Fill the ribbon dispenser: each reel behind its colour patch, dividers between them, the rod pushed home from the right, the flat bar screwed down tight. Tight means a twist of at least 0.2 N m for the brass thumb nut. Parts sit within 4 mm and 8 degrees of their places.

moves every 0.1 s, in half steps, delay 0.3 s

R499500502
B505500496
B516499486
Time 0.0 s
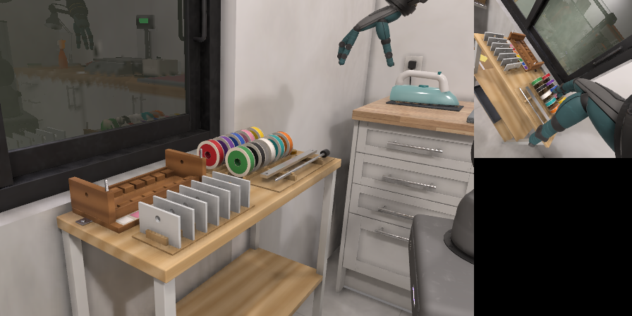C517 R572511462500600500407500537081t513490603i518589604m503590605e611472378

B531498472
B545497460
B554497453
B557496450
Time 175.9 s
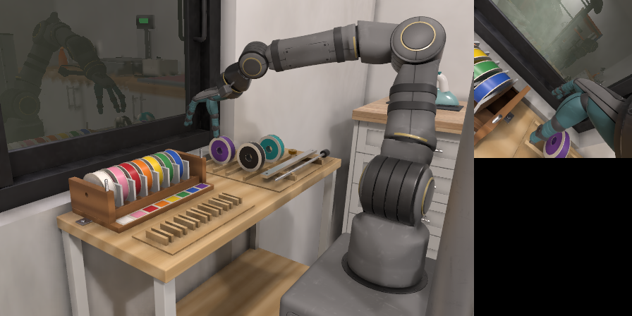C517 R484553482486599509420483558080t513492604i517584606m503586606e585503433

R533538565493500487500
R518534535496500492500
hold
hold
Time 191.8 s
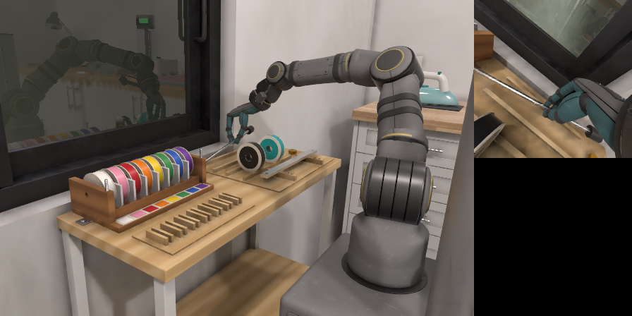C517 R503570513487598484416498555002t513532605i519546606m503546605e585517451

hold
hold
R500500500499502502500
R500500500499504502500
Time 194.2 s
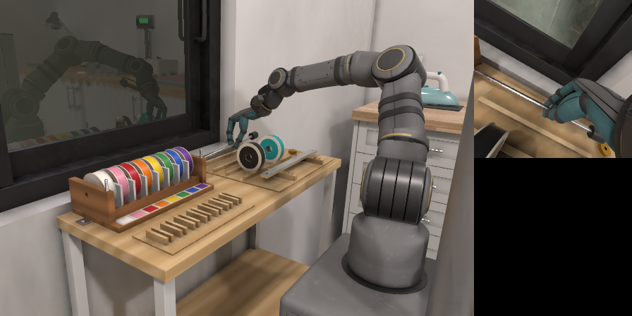C517 R503572512479595478425499566002t513531605i519546606m504546605e586516450

R499492494
R497496495
R495498493
R493498492
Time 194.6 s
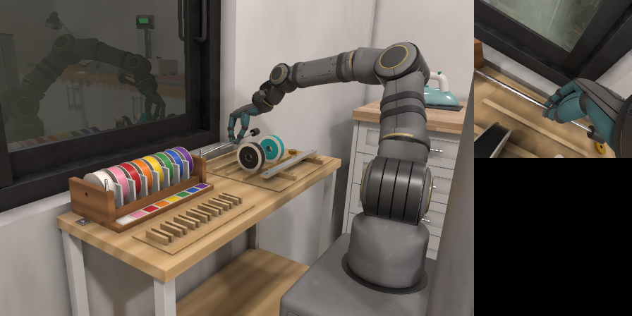C517 R504569511479595478425499566002t513531605i519546606m504546605e586515448

hold
hold
hold
hold
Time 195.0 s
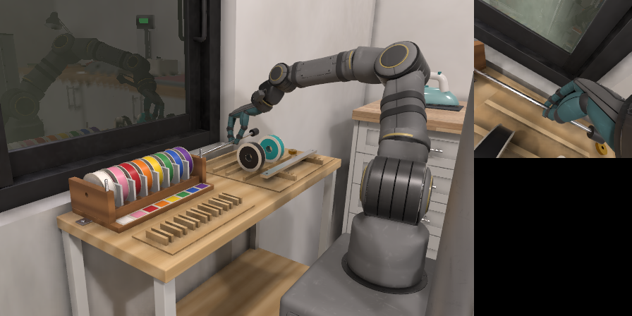C517 R503569510479595478425499566002t513531605i519546606m504546605e586514448

hold
Rt504514495i498489496m500496498
R500500500
hold
R500500503
hold
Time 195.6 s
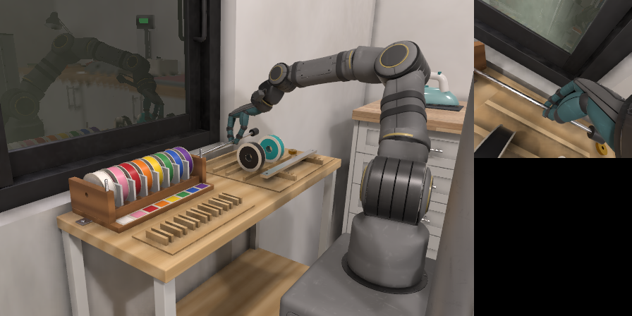C517 R503569510479595478425499566002t513531605i518546606m504546605e586514448

R500498503
R502498504
hold
R503500505
R503500505
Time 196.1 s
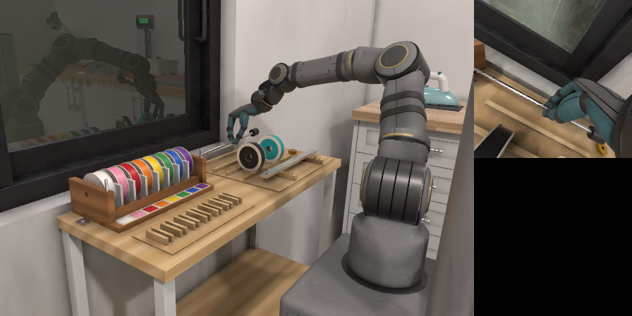C517 R503569510479595478425499566002t513532605i518546606m504546605e586514448

hold
hold
hold
R500498500
